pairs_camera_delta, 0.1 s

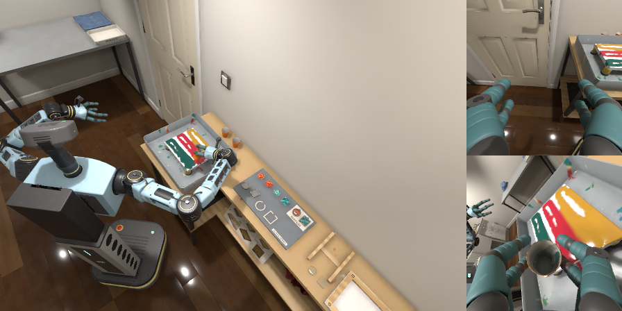R -175 -25 1280, -70 -16 70, 66 24 72, 37, tips 19 -27 131, 19 27 131, -19 27 131, -19 -27 131. L -750 -244 1343, 59 -12 80, 67 62 -41, 100, tips 19 58 131, 19 -58 131, -19 -58 131, -19 58 131. Base. Camera 1174, 8 -60 -79

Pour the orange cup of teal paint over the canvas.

R: position x=+57 y=+15 z=-7 rotation rx=+6.0 ry=+13.0 rz=-3.6 grip=+1 thumb thumb_x=+0 thumb_y=+0 thumb_z=+0 index index_x=+0 index_y=+0 index_z=+0 middle middle_x=+0 middle_y=-13 middle_z=-3 ring ring_x=+0 ring_y=+11 ring_z=-3 | L: position x=+0 y=+0 z=+0 grip=+1 index index_x=+0 index_y=+0 index_z=+0 middle middle_x=+0 middle_y=+0 middle_z=+0 ring ring_x=+0 ring_y=+0 ring_z=+0 | base forward=+0 left=+0 turn_left=+0.0
